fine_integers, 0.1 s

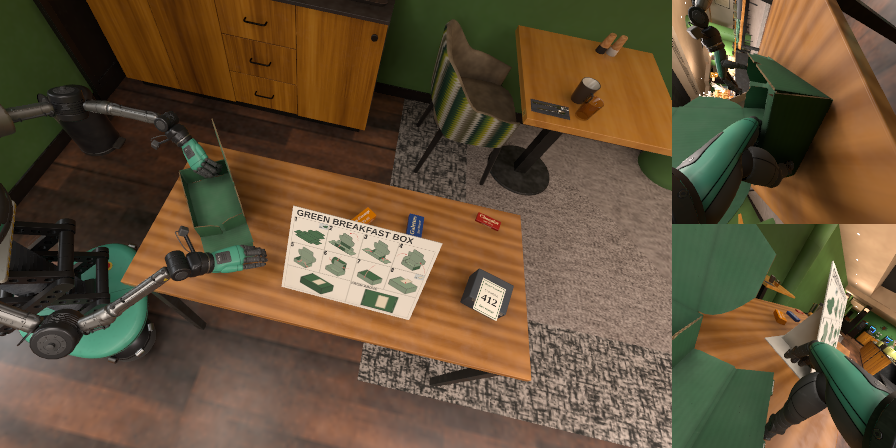R 736 -270 59, 33 11 -94, 94 -1 33, 96, tips 11 -12 123, 21 105 124, 4 106 125, -12 107 122, -29 104 102. L 696 121 33, 60 0 -80, 4 100 3, 3, tips 15 -39 124, 21 -58 124, 6 -56 124, -13 -55 119, -28 -58 108. Base. Camera 792 -728 1065, 22 43 -87, 94 -32 9
73614,-27011,5926,20782,20898,4781,9600,1100,-1190,12273,2097,10525,12438,377,10614,12520,-1239,10674,12173,-2853,10412,10241,69582,12098,3285,575,25004,217,338,1505,-3877,12376,2110,-5812,12352,555,-5617,12381,-1260,-5532,11884,-2782,-5834,10846,0,0,0

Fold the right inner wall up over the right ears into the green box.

73684,-25637,7907,21284,21202,5979,9600,2109,-1177,12366,2088,10461,12461,383,10684,12573,-1254,10658,12185,-2854,10427,10249,69593,12301,2150,572,25137,249,0,2205,-6177,11376,2009,-4885,12010,455,-4417,11782,-1160,-5332,11784,-2738,-5863,10835,0,0,-1
